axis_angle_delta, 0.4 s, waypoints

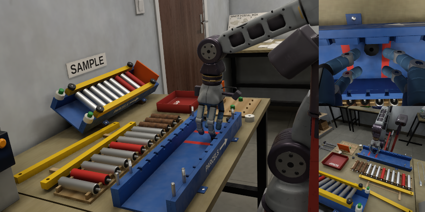R 540 -1 47, 10 0 -100, 0 100 0, 37, tips 18 -27 147, 18 26 147, -18 26 146, -18 -27 146. Camera 205 887 434, 48 -83 -30, -88 -47 -10

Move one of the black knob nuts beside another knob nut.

position: 0.0 0.0 -2.3; gripper: 2.9; thumb: 0.0 0.6 0.0; index: 0.0 -0.5 0.0; middle: 0.0 -0.4 0.0; ring: 0.0 0.4 0.0
